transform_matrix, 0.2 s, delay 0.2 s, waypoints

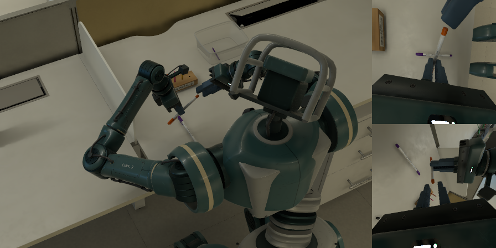R 399 -11 175, 44 60 -67, 14 69 71, 20. L 414 64 112, -9 -40 -91, -98 18 1, 8. Base. Camera -682 635 1466, 58 -31 -76, -47 -88 0
right matrix: -0.889 0.143 0.435 0.399 0.403 0.694 0.596 -0.011 -0.217 0.706 -0.674 0.175; gripper: 0.020
left matrix: -0.158 -0.984 -0.087 0.414 -0.897 0.180 -0.404 0.064 0.413 0.015 -0.911 0.112; gripper: 0.008
base: 0.000 0.000 0.000

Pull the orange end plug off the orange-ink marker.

right matrix: -0.893 0.130 0.431 0.402 0.394 0.690 0.607 -0.009 -0.218 0.712 -0.667 0.171; gripper: 0.021
left matrix: -0.165 -0.982 -0.087 0.414 -0.897 0.187 -0.401 0.063 0.410 0.012 -0.912 0.111; gripper: 0.000
